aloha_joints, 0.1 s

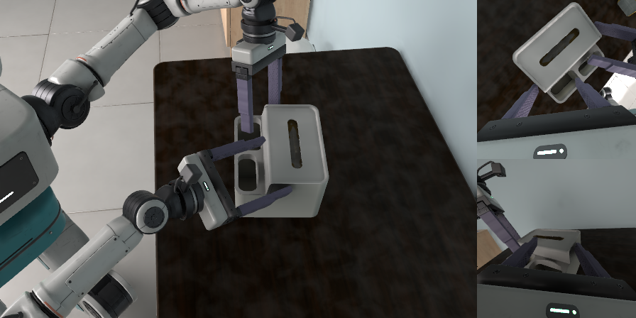R joints 84 -15 -78 71 -131 26 -127, 474 389 181, 32 93 -20, 86 -37 -35, 98. L joints 17 102 11 90 115 -103 12, 373 497 171, 23 -20 -95, 6 -97 22, 97. Torso joints 129. Camera 781 -114 907, -39 51 -77, 79 62 1
[0.292, 1.788, 0.193, 1.579, 2.000, -1.799, 0.205, 0.76, 1.472, -0.262, -1.358, 1.241, -2.295, 0.456, -2.221, 0.76, 0.129]

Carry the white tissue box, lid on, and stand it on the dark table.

[0.319, 1.745, 0.183, 1.582, 1.984, -1.790, 0.176, 0.74, 1.456, -0.288, -1.376, 1.214, -2.269, 0.392, -2.248, 0.74, 0.129]
